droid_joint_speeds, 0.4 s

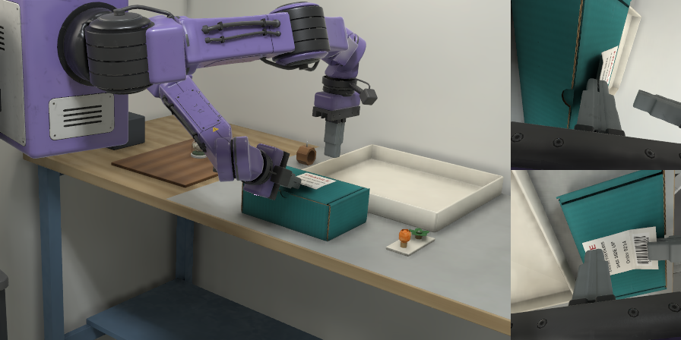R joints 96 15 68 55 -44 -93 -33, 629 -124 147, -3 0 -100, -99 -14 3, 0. L joints 73 -13 66 73 -125 -113 64, 534 -111 92, 88 20 -42, 41 9 91, 0. Torso joints 793. Base. Camera -504 -1250 614, 61 73 -31, 78 -62 5

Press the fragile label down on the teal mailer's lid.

[-0.25, -0.24, 0.04, -0.33, -0.12, 0.09, -0.05, 1.00, 0.00, 0.00, -0.01, -0.01, 0.00, 0.01, 0.00, 1.00, 0.001, 0.000, 0.000, 0.000]
